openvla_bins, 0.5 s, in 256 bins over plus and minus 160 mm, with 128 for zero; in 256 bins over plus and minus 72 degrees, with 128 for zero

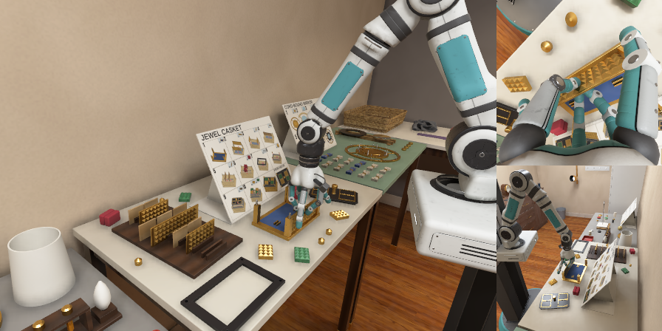R 175 137 964, -2 94 34, -79 -22 57, 5, tips 0 -10 146, 89 -29 145, 6 9 146, -7 9 146, -100 -33 140. Base. Camera 518, 5 -94 -35

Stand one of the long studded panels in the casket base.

128 128 128 128 128 128 15 128 115 135 128 128 128 132 138 134 123 138 134 128 128 128 128 128 128
